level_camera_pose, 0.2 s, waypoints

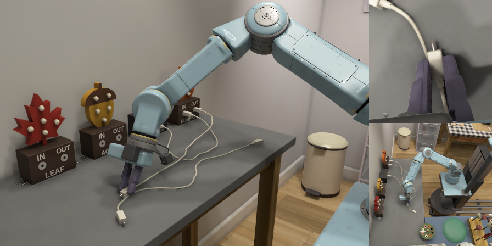R -122 403 693, -26 87 -42, -85 0 53, 13. Camera 1222, 0 34 94, 100 0 0
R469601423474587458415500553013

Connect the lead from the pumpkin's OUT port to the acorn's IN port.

R469596424473587458415499553000
